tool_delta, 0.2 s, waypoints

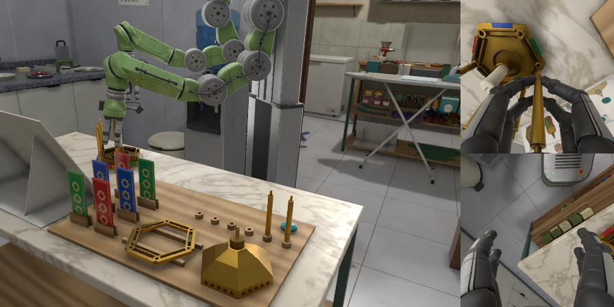R -432 314 1536, 0 100 0, 43 0 -90, 126, tips 18 -74 147, 18 74 147, -18 74 147, -18 -74 147. L -387 393 1122, -17 99 -4, 22 0 -98, 4, tips 18 11 145, 18 -9 146, -18 -4 145, -18 5 145. Base. Camera 1315, 1 35 94, 100 -3 0

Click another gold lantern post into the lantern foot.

R500500500 L501499509500500499496t500472483i500540471m500537472r500463472 B500500500
